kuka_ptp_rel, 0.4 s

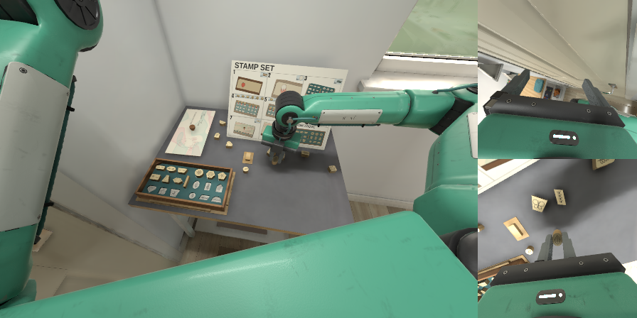R joints 89 54 -97 124 -95 84 -75, 467 -226 67, 0 0 -100, -57 -82 0, 20. L joints 117 -16 3 80 -141 -113 -74, 237 295 767, -38 76 -52, 68 -15 -72, 110. Torso joints 543. Base. Head -12 52. Camera 127 -18 547, 60 -13 -79, -21 -98 0

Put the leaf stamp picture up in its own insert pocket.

R: PTP_REL {A1 0.38, A2 -9.09, A3 0.74, A4 -0.83, A5 0.95, A6 0.76, A7 41.37}
R: GRIP(13.9)
L: PTP_REL {A1 0.15, A2 -0.02, A3 -0.01, A4 -0.14, A5 -0.02, A6 -0.04, A7 -0.01}
